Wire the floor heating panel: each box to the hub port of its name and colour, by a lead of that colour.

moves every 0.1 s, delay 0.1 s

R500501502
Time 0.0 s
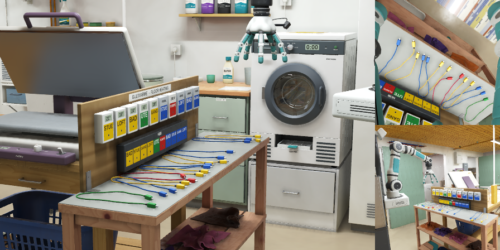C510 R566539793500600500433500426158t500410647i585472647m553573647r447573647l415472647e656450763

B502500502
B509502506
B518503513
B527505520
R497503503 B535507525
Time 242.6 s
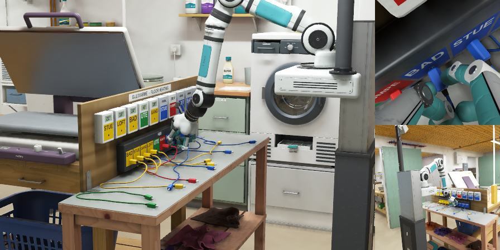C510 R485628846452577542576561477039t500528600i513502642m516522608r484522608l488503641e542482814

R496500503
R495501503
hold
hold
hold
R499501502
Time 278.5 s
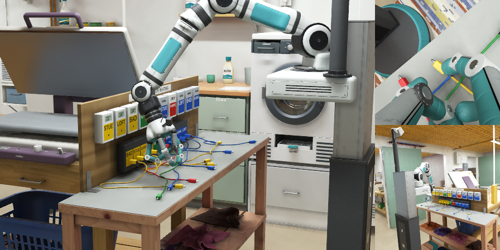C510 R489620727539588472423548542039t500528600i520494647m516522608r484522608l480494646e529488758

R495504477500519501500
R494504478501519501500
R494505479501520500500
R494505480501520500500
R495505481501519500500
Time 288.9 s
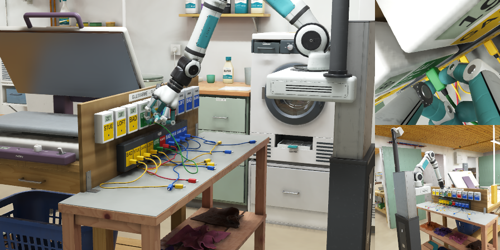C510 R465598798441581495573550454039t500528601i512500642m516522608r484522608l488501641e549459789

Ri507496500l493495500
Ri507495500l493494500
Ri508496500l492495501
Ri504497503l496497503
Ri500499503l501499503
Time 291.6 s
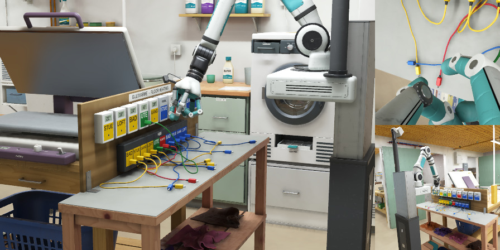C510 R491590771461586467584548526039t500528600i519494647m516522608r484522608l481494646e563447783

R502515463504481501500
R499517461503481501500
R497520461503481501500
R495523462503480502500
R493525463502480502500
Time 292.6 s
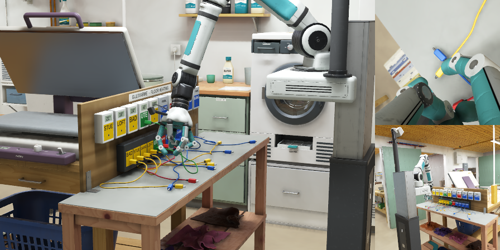C510 R487614732484590459541544580039t500528601i519494647m516522608r484522608l481494646e541467764

R496530490501487502500
R499525495501490502500
R500519498501492502500
R501510500
hold
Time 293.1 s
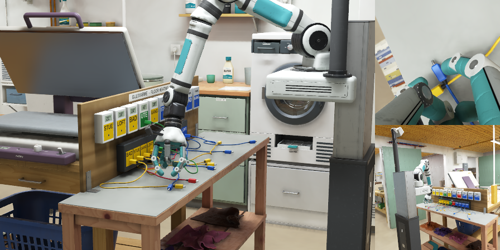C510 R484628726491590458520543588039t500528600i519494647m516522608r484522608l481494646e533480760

R501500501
hold
hold
hold
R505506502503500500500
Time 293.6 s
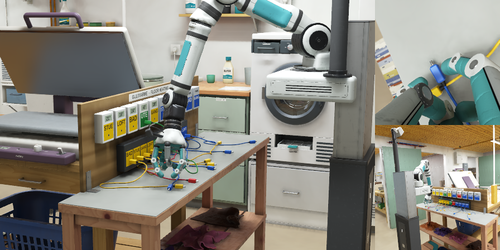C510 R484629726491590458519543588039t500528601i519494647m516522608r484522608l481494646e532480760

R508512504506500499500
R508516503506501499500
R505517502505501499500
R503516501
R502512501
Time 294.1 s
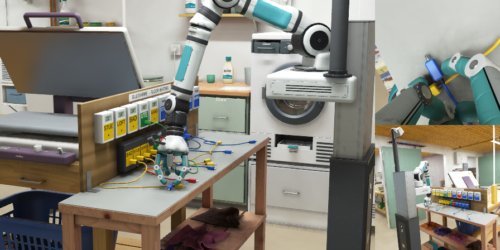C510 R487636727492594466521535591039t500528600i519494647m516522608r484522608l481494646e531484757

R502507501
hold
hold
Ri492502500l508502500
Ri484505491l516505491
Ri484505490l516505490
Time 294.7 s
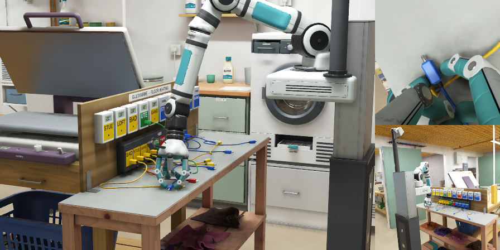C510 R487638727492594466521535592039t500528600i516495647m516522608r484522608l484495647e530486757

Ri484505490l516505490
Ri484502489l517502489
Ri483500489l517500489
Rl517499489
hold
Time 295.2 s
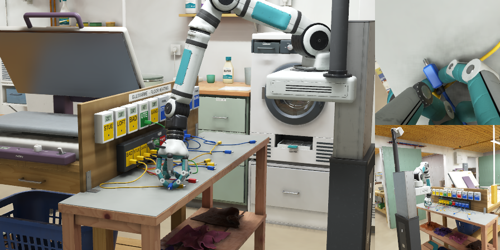C510 R487638727492594466521535592039t500528601i512498643m516522608r484522608l488499643e530486757

hold
R507497497503501499500
R513493494506503498500
R517489493508506497500
R519488493508508495500
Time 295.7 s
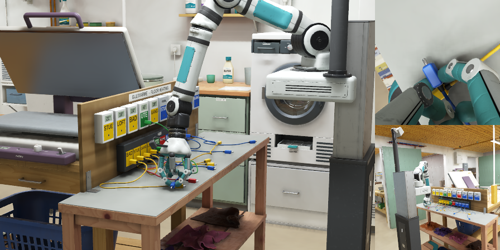C510 R490636726493596472524529593039t500528600i512498643m516522608r484522608l487498643e532484754

R519485495508510495500
R525478501508513494500
R533471508507515493500
R537469518505515493500
R537471528503515494500
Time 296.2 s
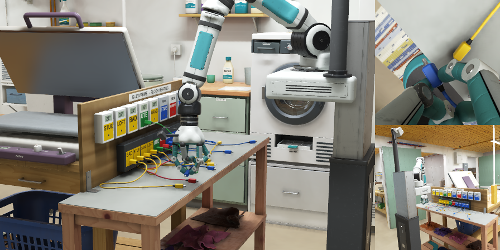C510 R503625727499599486546513588039t500528601i512498643m516522608r484522608l488498643e541471749

R535475535501514495500
R534478539500512495500
R532482542500511496500
R531485544499511497500
R530489546499511498500
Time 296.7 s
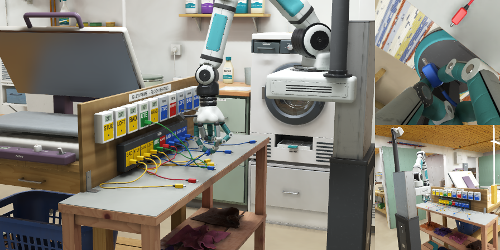C510 R521612746504599486566508574039t500528600i512498643m516522608r484522608l488498643e552456761

R529492548498511498500
R528496549498510498500
R526498550498509499500
R525500551498509500500
R524502551498510500500
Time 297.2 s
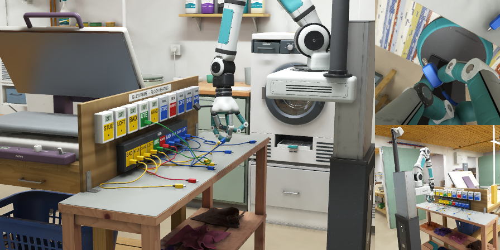C510 R535608772503598481579509560039t500528601i512497643m516522608r484522608l488498643e559449778

R524503552498510500500
R523502552498510500500
R523502552497510501500
R523502552497509501500
R523502553498509501500
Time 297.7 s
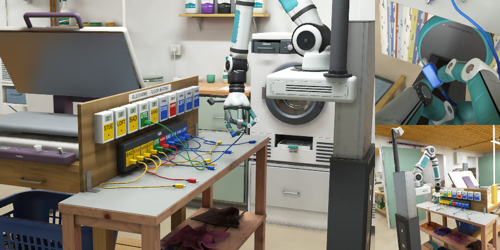C510 R547608799498597475589513544039t500528600i512497643m516522608r484522608l488498643e566449800

R523501552498510501500
R522500552497510502500
R522499552497510502500
R520498553497511503500
R518497553497512503500
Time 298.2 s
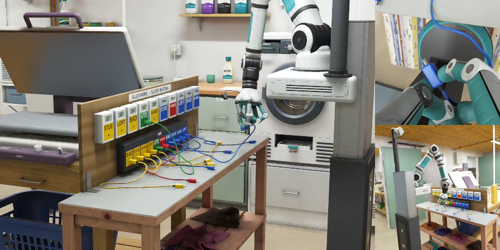C510 R558607827489595470595519525039t500528600i512497643m516522608r484522608l488498643e580451818

R513495554497512503500
R507495554497512504500
R500494554497512504500
R494493553497513505500
R487493552497514505500
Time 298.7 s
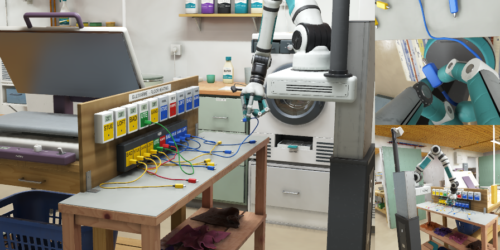C510 R562604856475591468596527502039t500528600i512497643m516522608r484522608l488498643e591456830

R481493549497514506500
R473493545498514507500
R467493540498514507500
R461493534498514507500
R456494528499514507500
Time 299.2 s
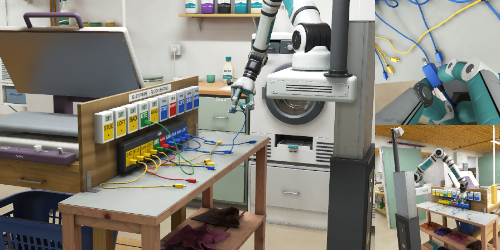C510 R548600881457586472590537476039t500528600i512497643m516522608r484522608l488498643e591464839

R453496522499514506500
R453497518499513506500
R457498515500511505500
R462498513501509505500
R468499510500508504500
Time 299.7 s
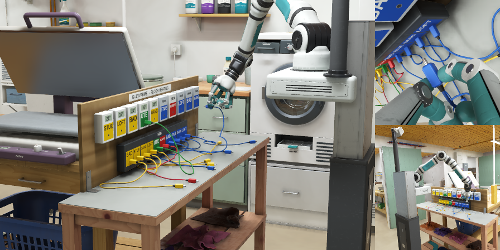C510 R524598893444581481578544456039t500528601i512497643m516522608r484522608l488498643e584471842

R474500508500507503500
R480500507501505503500
R486500504501503502500
R493500502500502501500
hold
